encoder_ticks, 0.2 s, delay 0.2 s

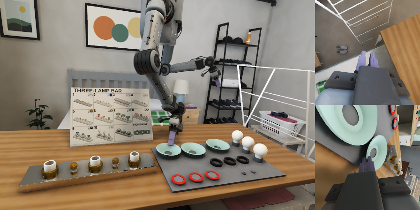R joints 3 43 -76 90 20 -94 54, 188 -376 34, 0 -72 -69, 0 -69 72, 4. L joints -14 10 1 124 -5 -82 4, 438 301 271, 48 13 -87, -4 -98 -17, 14. Torso joints 780. Base. Camera 292 -1194 446, -22 94 -26, 97 24 8
2083,2537,1185,3075,2274,978,2662,4,1888,2158,2063,3459,1990,1118,2091,14,780,0,0,2048

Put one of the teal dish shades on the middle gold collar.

2084,2546,1182,3094,2275,969,2663,0,1888,2159,2062,3459,1990,1118,2092,14,780,0,0,2048
